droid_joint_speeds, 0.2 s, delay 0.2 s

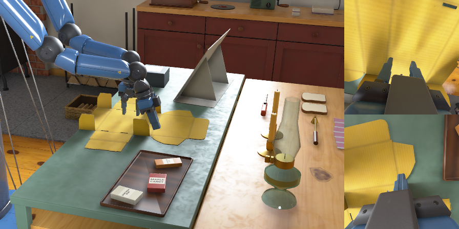R joints -11 31 52 -4 -63 12, 674 -110 51, 34 1 -94, 1 -100 0, 0. L joints -21 23 64 0 -87 -68, 537 41 33, 0 0 -100, -100 -1 0, 48. Torso joints 768. Base. Camera 999 -1733 819, -15 91 -40, 98 17 3

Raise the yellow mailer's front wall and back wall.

[0.01, 0.01, -0.02, 0.00, 0.01, -0.01, 1.00, 0.00, 0.01, -0.03, 0.00, 0.01, 0.00, 0.31, 0.000, 0.000, 0.000, 0.00]
